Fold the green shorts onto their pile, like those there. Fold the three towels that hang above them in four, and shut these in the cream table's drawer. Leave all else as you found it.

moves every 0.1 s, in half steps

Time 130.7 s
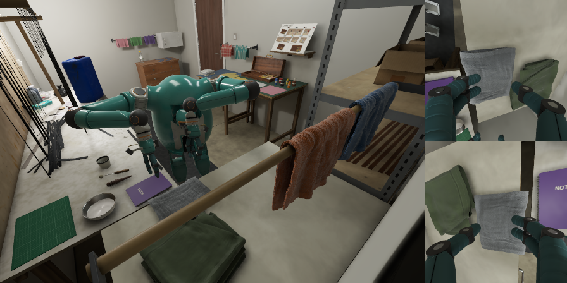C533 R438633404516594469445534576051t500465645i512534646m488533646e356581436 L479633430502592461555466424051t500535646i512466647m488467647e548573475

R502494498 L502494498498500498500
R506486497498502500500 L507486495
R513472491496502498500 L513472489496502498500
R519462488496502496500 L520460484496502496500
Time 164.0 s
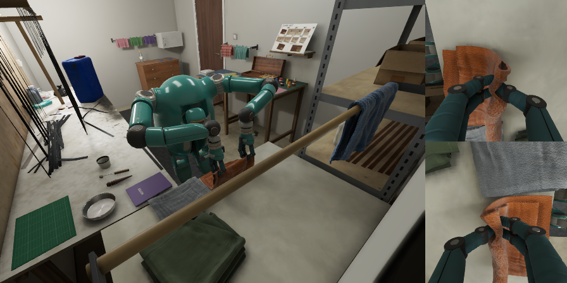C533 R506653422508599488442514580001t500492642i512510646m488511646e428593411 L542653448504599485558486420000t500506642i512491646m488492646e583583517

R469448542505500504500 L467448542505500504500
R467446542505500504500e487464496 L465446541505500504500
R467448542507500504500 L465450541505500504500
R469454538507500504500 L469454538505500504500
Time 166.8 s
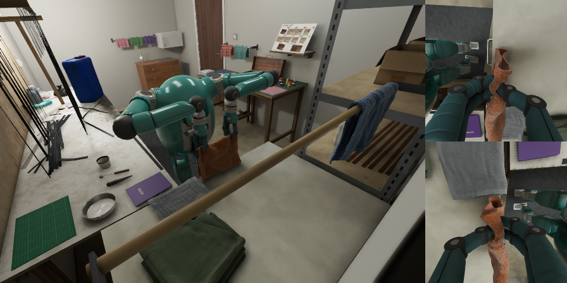C533 R486633443501600499441501581001t500492642i512510646m488511646e419582409 L522633469496600496558499419000t500506642i512491646m488492646e583572519

R498516499502500501500 L496516499502500501500e497502495
R504518495 L502518494
R508520488 L508520488
R512526483 L514526484
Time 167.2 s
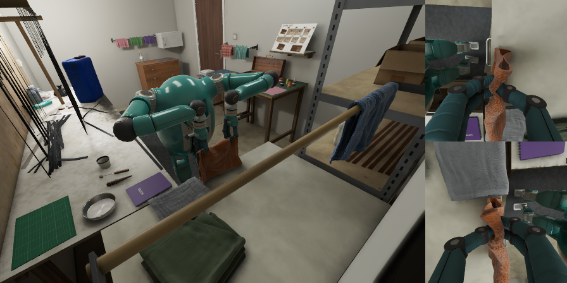C533 R487637441500600500441500581001t500492642i512510646m488511646e419584409 L523638467496600497558500419000t500506642i512491646m488492646e582573518

R513526481 L514526482
R513528479498500499500 L515528480498500499500
R516530478496500499500 L516530478496500499500
R519532475 L518532477497500497500
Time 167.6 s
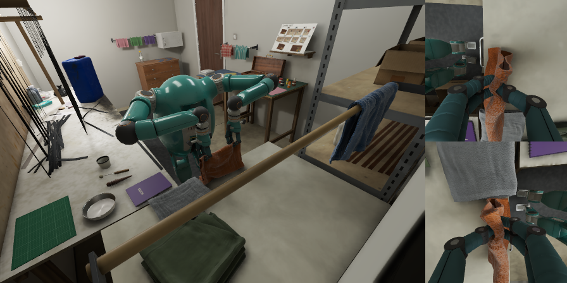C533 R490644436501600498441502581001t500492642i512510646m488511646e420587409 L527644463497600495558498419000t500506642i512491646m488492646e582577517

R519534475497500497500 L519532475
R518534472 L520534473496500499500
R518534472496500499500 L520534473496500499500
R519534473496500499500 L519532473497500497500
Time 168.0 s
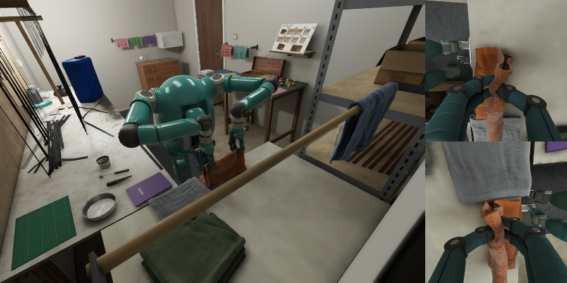C533 R494651431502600496441504581001t500492642i512510646m488511646e421591410 L531651457498600494558496419000t500506642i512491646m488492646e582582516

R519532475 L521534475
R518532472 L521532475
R518532472 L520530473
R519532475 L520530473
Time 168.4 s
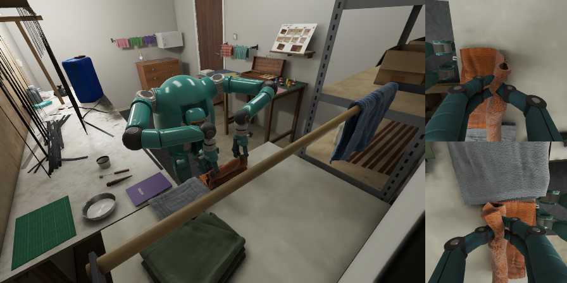C533 R499658425502600496441505581001t500492642i512510646m488511646e424595410 L535658451499600493558495419000t500506642i512491646m488492646e581586514

R519530475 L519530475
R519528475 L519530475
R517528474 L516528476
R514526475 L516526478
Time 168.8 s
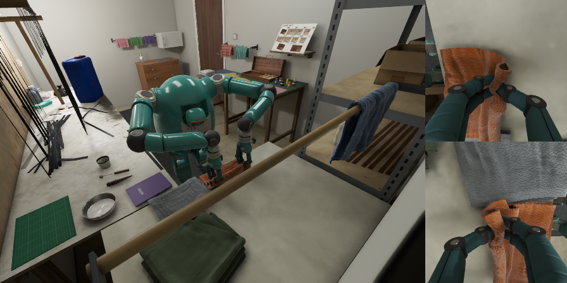C533 R503664419503600496441505581001t500492642i512510646m488511646e427599411 L539664446499600493558495419000t500506642i512491646m488492646e580590512

R515524480 L516522478
R514522482 L515522480
R513520481 L514520482
R509516484 L511516485
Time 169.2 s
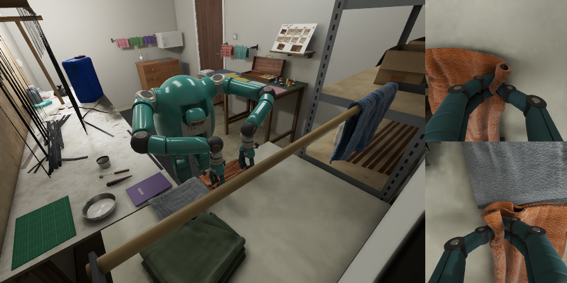C533 R506669415503600496442505581001t500492642i512510646m488511646e430601412 L542669441499600493558495419000t500506642i512491646m488492646e578593510

R508512490 L508512490
R504506493 L504508493
R503504497 L504504495
hold
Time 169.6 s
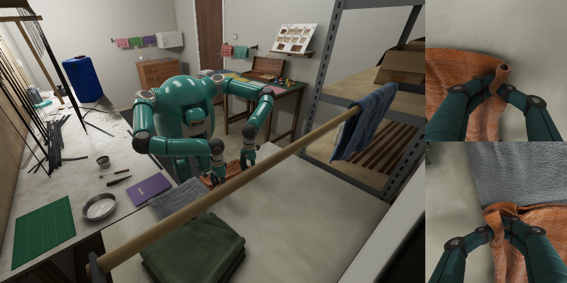C533 R507670414503600496441505581001t500492642i512510646m488511646e431602413 L543671440499600493558495419000t500506642i512491646m488492646e577594509

hold
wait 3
R501500498t500515492i500485493m500483492 Lt500485492i500515493m500515493
Rt500514494m500484493 Lt500493497i500509496m500508496
R501500498t500512494i500487494m500486493 L501500498t500504502i500499500m500499500
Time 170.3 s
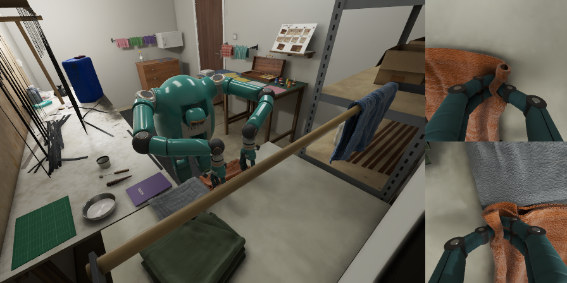C533 R507671414503600496442505581001t500492642i512510646m488511646e431602413 L543671440499600493558495419000t500507643i512491646m488491646e577594509

R503500499t500505498i500493497m500492496 L503500497t500508503i500496501m500496501
R503500497t500494502i500502500m500502499 L503500497t500512503i500492500m500492501
R504500495t500491503i500505501m500505500 L504500495t500511502i500492500m500492500
R504500493t500487503i500509500m500508500 L504500495t500508501i500493500m500493500
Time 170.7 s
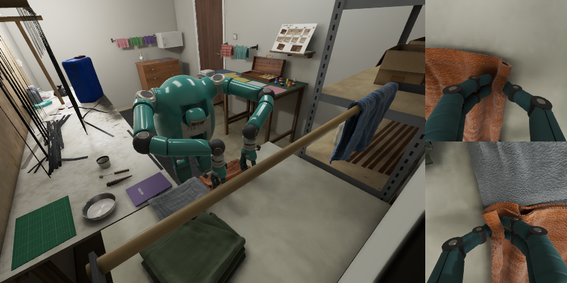C533 R507671413503600496442505581010t500486644i512513646m488514646e431602413 L544671439499600493558495419018t500518646i512484646m488484647e577594509

R504498493t500490502m500507501 L504500493t500503500i500496500
R504498493t500492501i500507500m500507501 L504500493t500503500i500496500m500495500
R504500493t500497500 L504498493i500497500m500497500
R504500493t500496500i500505500m500505500 L504498493t500505500i500495500m500495500
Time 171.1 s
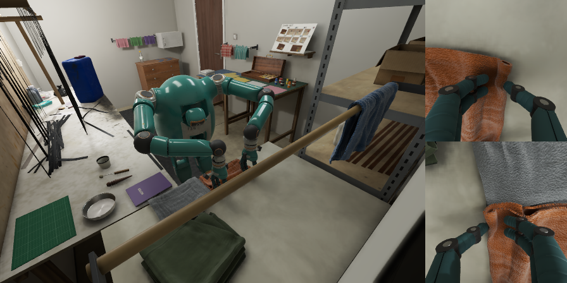C533 R508670411503600496442505581027t500477646i512521646m488521647e432602413 L545670438499600493558495419026t500522646i512479647m488479647e577594508

R504498493 L504498493
R504498495t500495500i500506500m500506500 L506498494t500506500i500494500m500494500
R504500495t500496500m500504500 L506498494
R504500495t500494500i500506500m500506500 L504500495t500506500i500494500m500494500
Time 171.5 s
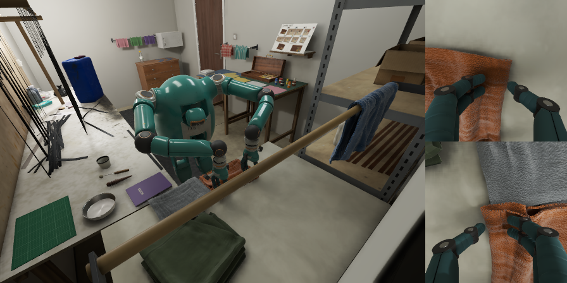C533 R509670410503600496442505581037t500472646i512527646m488526647e433602413 L546670436499600493558495419037t500528646i512474647m488473647e576594507

R504498495 L501498496
R503496497t500494500i500506500m500506500 L501496498t500506500i500494500m500494500
R502494501498500499500i500504500 L501494498498500499500m500496500
R500486500497500497500 L502486501497500497500
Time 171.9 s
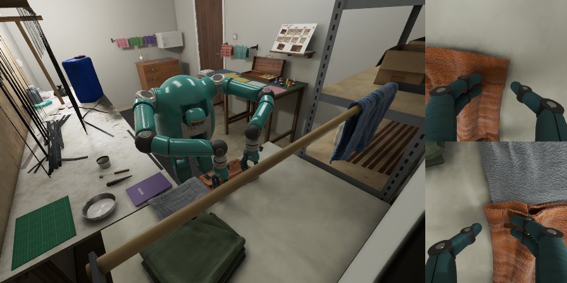C533 R510669410503600495441506581049t500466646i512532646m488532647e434601413 L546669436499600492558494419049t500534646i512468647m488468647e576594507

R500472500495500496500 L501472503495500496500
R502458501493500496500m500501500 L501460503493500496500m500499500e508468509
R501448503493500496500 L501450503495500496500
R501448503495500496500 L502448501495500496500
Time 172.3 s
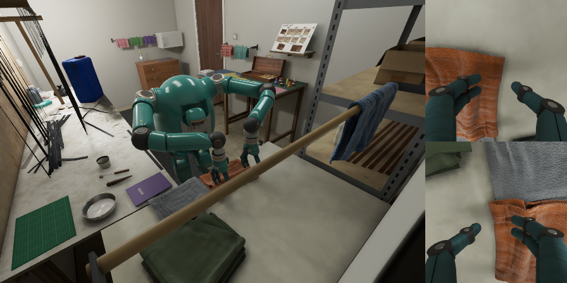C533 R510660410507599490442512580050t500466646i512533646m488533647e432597412 L547660436503599488558488420050t500534646i512467647m488467647e578588509

R501454503497500497500 L499454502497500497500
R502464501t500499500i500501500m500501500 L500464500i500499500m500499500
R500476500498500499500 L502476501498500499500
R500488500 L502488501
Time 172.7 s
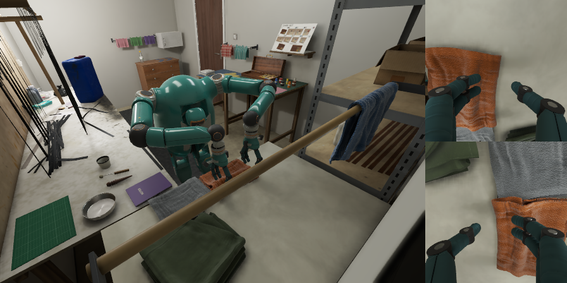C533 R510653410508599489442514580051t500465646i512533646m488534647e431593412 L547653436504599486558486420051t500534646i512467647m488466647e579584510

L500496500
hold
R500500500
hold
R499502504t500503500i500499500m500498500 L497502503t500497499i500502500m500502500
R497504509t500509498i500494499m500494499 L494504506t500493498i500505499m500505499
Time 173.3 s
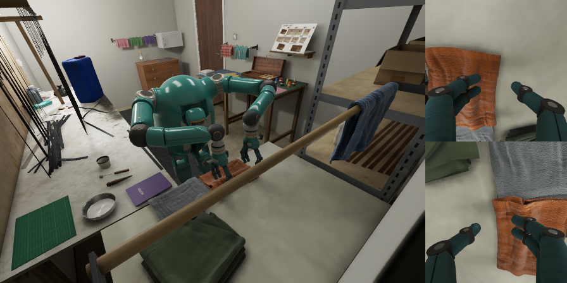C533 R510653410508599489442514580051t500466646i512533646m488534647e431593411 L547653436504599486558486420050t500534646i512467647m488466647e579584510

R492506516502500501500t500501500i500499500m500499500 L487506515t500498500i500501500m500501500
R487510527t500508498i500493499m500493499 L479510525502500501500t500492499i500507499m500507499
R482516541502500501500t500502501i500498501m500497501 L470516532504500499500t500498501i500503501m500503501
R479520550503500503500i500496501m500496501 L464520539506500500500t500498500i500504500m500504500
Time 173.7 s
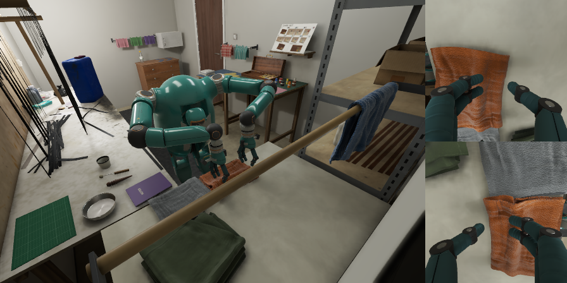C533 R508655416508599490442513580038t500473644i512528646m488528646e429594411 L542655441504599487558487420038t500527645i512472646m488472646e579584511

R477522551505500504500t500503501i500497501m500496500 L462522540506500502500t500498501i500504501m500504501
R477524549505500504500t500501500i500499500m500499500 L464524539506500502500t500496499i500503499m500503499
R481526546t500508498i500494498m500493498 L467526536506500500500t500489497i500508498m500508498
R484528541503500503500t500503500i500496500m500496500 L471528530506500500500t500498500i500502500m500502500
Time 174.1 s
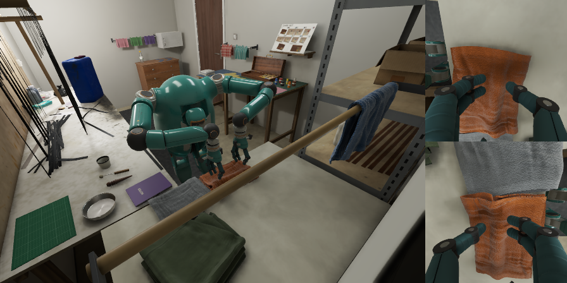C533 R503660427505600492442509581033t500475645i512526646m488525647e427597411 L535660450503600492558491419030t500523644i512476646m488476646e579587511

R486528531505500504500t500504500i500496500m500495500 L475528525506500502500t500495499i500504499m500505499
R488528523505500504500t500503501i500497501m500496501 L481528519506500502500t500501502i500501501m500501501
R492528516t500504500i500496500m500495500 L487528513t500498501i500503501m500503501
R496530511504500501500t500504500i500495500m500495500 L493528508504498501500t500498501i500503501m500503501
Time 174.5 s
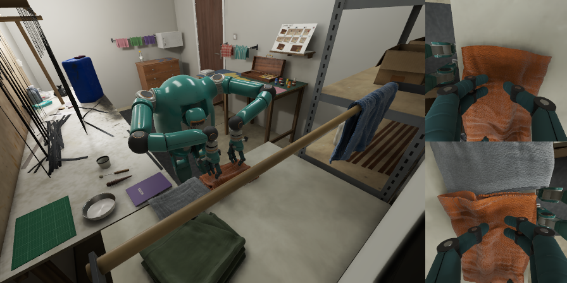C533 R500666432503600495442506581023t500480645i512521647m488519647e427601412 L530666454503600495558494419024t500520645i512479646m488479646e579591510

R498530506t500503500i500495500e502510501 L496528505t500496500i500504500m500504500
R497530503t500503499i500498499m500497499 L497530501t500498500i500502500m500502500
R497526501t500510496i500493497m500492497 L497530501t500491497i500507498m500507498
R500522500t500502499i500498499m500498499 L499524502t500498499i500502499m500502499e495506496
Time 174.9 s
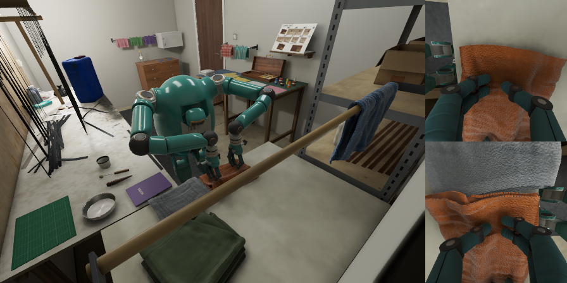C533 R500672433503600496442505581013t500485644i512516645m488514646e427604412 L530673455502600496559496419016t500516645i512483646m488483646e578595510

R500518500t500506498i500495499m500495499 L502516501t500491497i500507498m500508498
R500512500t500508497i500493498m500493498 L500510500t500501501i500500501m500500501
R500508500t500497502i500502501m500502501 Lt500495499i500504499m500504499
Rt500493503i500504502m500505502 L500502500t500506502i500497501m500497501
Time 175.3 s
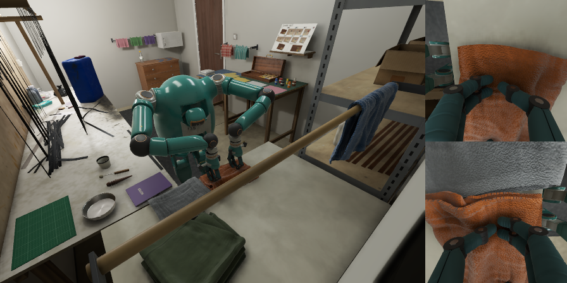C533 R500675433503600496441504581000t500492642i512510644m488509644e427605413 L530675455502600496559496419007t500511644i512487645m488488645e578595509

Ri500506503m500508503 Li500497502m500496502
Rt500495502i500505502m500507502 Li500496502m500495502
Rt500495502i500505502m500507502 Li500496502m500495502
Rm500507502 L500502500t500502501
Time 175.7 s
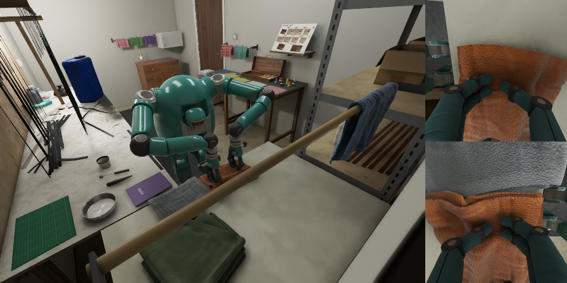C533 R500675433503600496441505581012t500485645i512514646m488514646e427605413 L530675455502600496559496419013t500516645i512486646m488486646e578595509

Rt500492501i500507502m500510502 Lt500505501i500493501m500493501
R501502498t500492501i500508502m500510502 L503502497t500506501i500493501m500492501
R502502494t500489501i500511502m500513502 L504502495t500509501i500490501m500489501
R504502495t500489501i500512501m500512501 L504502495i500491501m500490501
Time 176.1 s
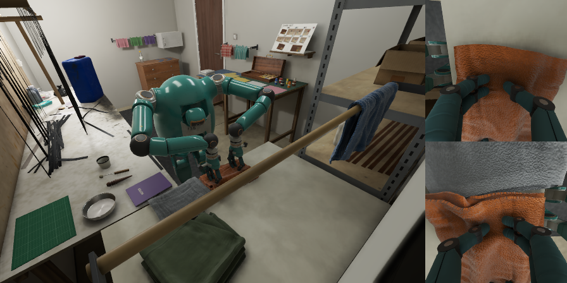C533 R500675433503600496441505581022t500480645i512518647m488520647e428605413 L530675454502600496559496419024t500521646i512480647m488480647e578595509

R504502495t500488501i500514501m500514501 L503502497t500509500i500489500m500489500
R504502495t500488502i500513501 L503502497t500508500i500490500m500490500
R504502493t500485502i500513501m500513501 L504502495t500511500i500487500m500488500
R502502492t500486501i500511500m500512500 L504502495t500510501m500490501
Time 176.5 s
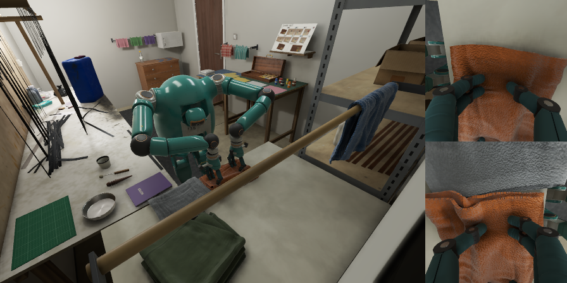C533 R501675432503600497441504581036t500475645i512527647m488528647e428605413 L531675453502600496559496419038t500527645i512472646m488472646e577595509

R503502492t500483501i500512500m500513500 L504502493t500512501i500488500m500489501
R504502493t500484501 L504502493t500511501m500491501
R504502493t500483500i500511500m500512500 L504502493t500514501i500490501m500489501
R504502493 L506502496t500513501
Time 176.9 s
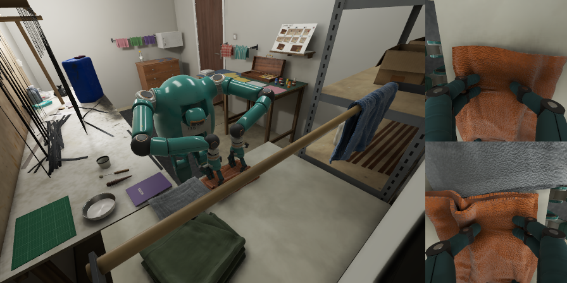C533 R501675431503600497441504581057t500462645i512536646m488537646e428605413 L531675452502600496559496419050t500532645i512465646m488466646e577595509

R504502493t500485500i500510500m500510500 L506502496501502498500t500515500i500491500m500489500
R504504495t500504500i500499500m500499500 L506502494t500514500
R504504495t500517498i500489499m500489499 L504502493t500515500i500491500m500489500
R504502495t500527496i500481498m500481498 L504502493
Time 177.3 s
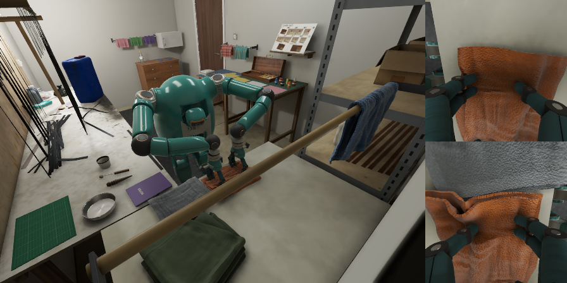C533 R502675430503600497442504581052t500466644i512535646m488535646e429605413 L532675451503600497558496419065t500541645i512459646m488459646e577595508

R504502493t500522496m500483498 L504502493t500514500i500491500m500489500
R504502493t500511498i500490499m500490499 L506502494t500507500i500496500m500495500
R504500495t500501500i500498500m500498500 L506502494t500507500i500495500m500495500
R504500495t500489503i500508502m500508502 L506502496t500500501i500501500m500501500
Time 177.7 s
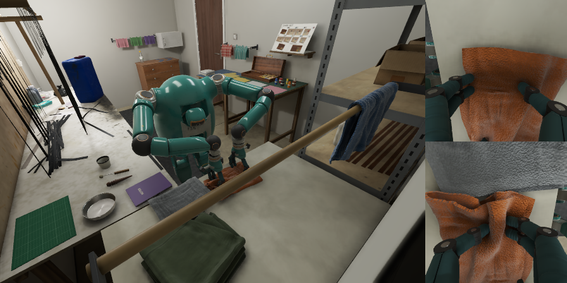C533 R503675428503600496441505581025t500481642i512523645m488523644e429605413 L533675450503600497558496419073t500545645i512456646m488456646e577595508

R504500495t500486503i500510502m500510502 L504502495i500500501m500500501
R504500495t500477503i500519502m500519502 L504502493
R504502495t500490502i500509501m500509502 L504502493t500504500i500497500m500497500
R504502495t500488501i500515500m500515501 L506502496t500505500i500496500m500496500
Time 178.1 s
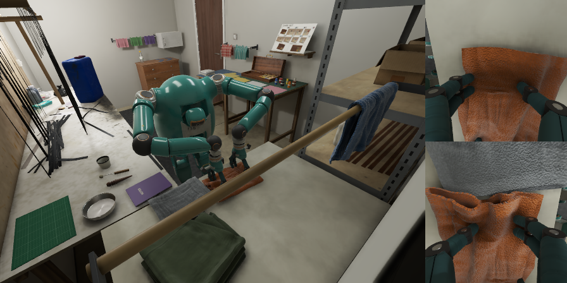C533 R504675427503600496442505581058t500462646i512537647m488537647e430605413 L534675449503600497558496419072t500544646i512455646m488455647e576595508

R504502495t500496500i500509500m500509500 L506502496t500509500i500493500m500493500
R504502495t500488500i500518499m500518499 L506502494t500510500i500493500m500493500
R502504494t500494500i500510499m500511499 L504502493t500513499i500491500m500490500
R502504494t500489500i500516499m500517499 L504502493t500512499i500492500
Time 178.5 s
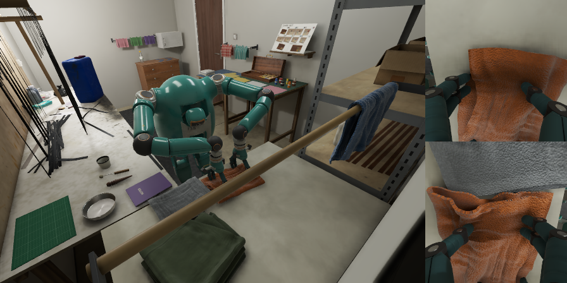C533 R505675426503600497442504581080t500453646i512551646m488549646e431604413 L535675448503600497558496419088t500553646i512448647m488448647e576595507

R502502494i500510499m500512499 L504500493t500512499i500494500m500494500
R502502494t500489500i500512499m500515499 L506500496t500510499i500497500m500497500
R502502494i500509499m500511499 L506500496t500510499i500497500m500496500
R504502495i500508500m500510499 L504500495
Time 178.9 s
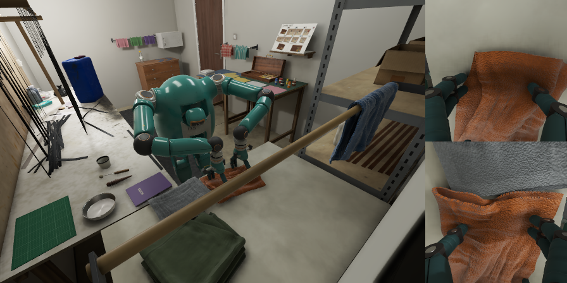C533 R506675425503600497442504581104t500442646i512563645m488563646e431604413 L536675447503600497558496419103t500563645i512443647m488443647e576595507

R504502495t500495500i500507500m500509499 L504500495t500508498i500495500m500495500
Ri500504500 L504500495
R501502496t500494500i500504500m500507499 L504500495t500507499i500494500m500494500
R504502495i500502500m500504499 L502500494i500496500
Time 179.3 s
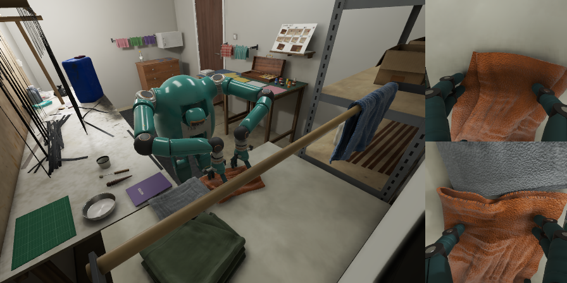C533 R506675424503600497442504581116t500436646i512570645m488569645e432604413 L536675446503600497558496419116t500570643i512438647m488438647e576595507

R504500495t500495499i500503500m500506499 L504500495t500506500i500495500m500494500
R504500495i500501501m500504500 L504500495
R504500495t500495500i500502501m500505500 L504500493t500504500i500495500m500495500
R504502495 L504500493t500501501
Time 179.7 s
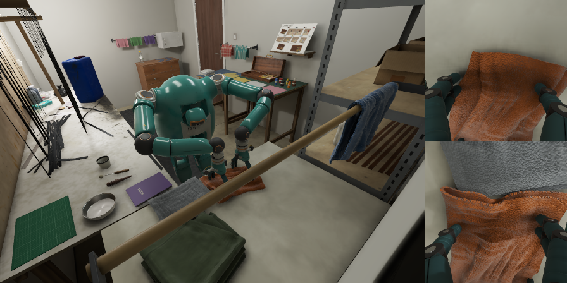C533 R507674423503600497442504581126t500431645i512573646m488574645e432604414 L537675444503600497558496419125t500574644i512432647m488432647e576595506

R504502495t500495500i500502501m500504500 L504500495t500502501i500495500m500495500
R504502495m500502500 L504500495t500500501
Rm500501501 Lm500498500
R501500498i500498501m500499501
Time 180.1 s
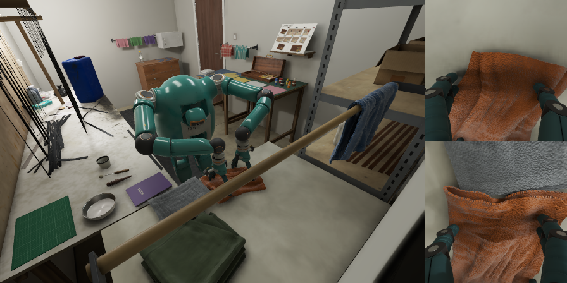C533 R508675422503600497442504581126t500427645i512576646m488577646e433604414 L538675444503600496558496419126t500573646i512428647m488428647e575595506

Ri500497501m500498501 Lt500501500
Ri500496501m500497501 Lt500501500
Ri500496501
Rm500497500
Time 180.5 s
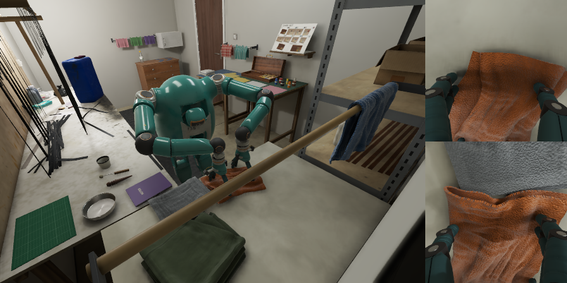C533 R508674422503600497442504581126t500427645i512573647m488574647e433604414 L538675444503600496558495419126t500573646i512428647m488428647e575595506

Ri500497501
Rm500498500 Lt500501499
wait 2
R501498498 L500496500
R500490500 L500488500
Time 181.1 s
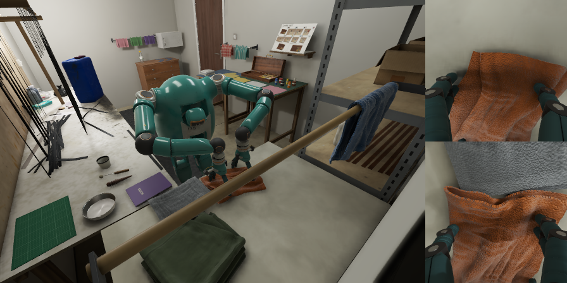C533 R508674422503600497442504581126t500427645i512572647m488572646e433604414 L538674444503600497558496419126t500573645i512428647m488428647e575595506

R500480500i500498500 L500480500
R500472500i500499500 L500472500
R502464501500500500500i500501499 L500466500t500500501
R500460500t500502501i500501500m500498501 L500460500t500497501i500501500m500501500
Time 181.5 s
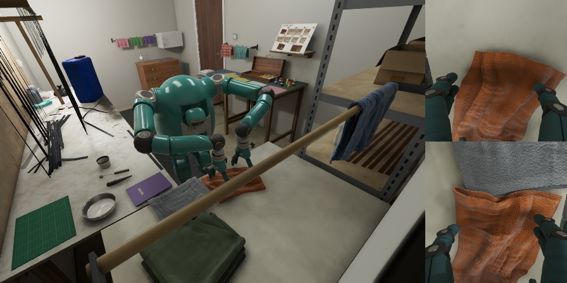C533 R508668422503600496442505581126t500427645i512570647m488572647e432601413 L538668444503600496558495419126t500574645i512428647m488428647e576592507

R498458499t500508503i500495502m500494502 L502458501498500499500t500489503i500507502m500507502
R499456496498500499500t500505500i500495500m500495500 L504456499t500495500i500505500m500504500
R499454489i500497499 L511454497498500499500t500497499m500503499
R499452483497500497500t500501499i500499499m500498499 L518454497t500500498i500502499m500502499
